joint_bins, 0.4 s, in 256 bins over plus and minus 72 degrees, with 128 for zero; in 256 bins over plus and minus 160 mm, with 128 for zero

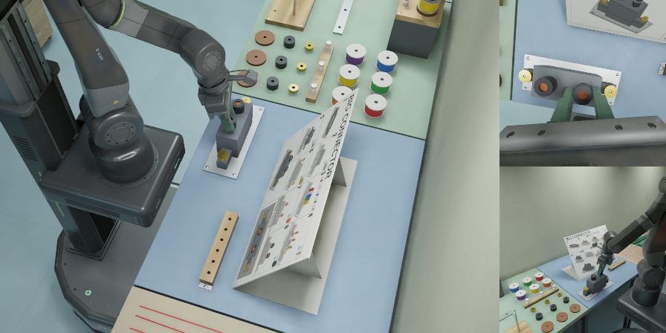R joints -45 4 130 -12 36 39, 303 115 116, 22 5 -98, 25 -97 1, 30. Torso joints 378. Base. Camera 604 -683 1188, -17 53 -83, 95 30 0

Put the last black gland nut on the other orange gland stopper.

128 129 129 127 126 129 96 128 128 128 128
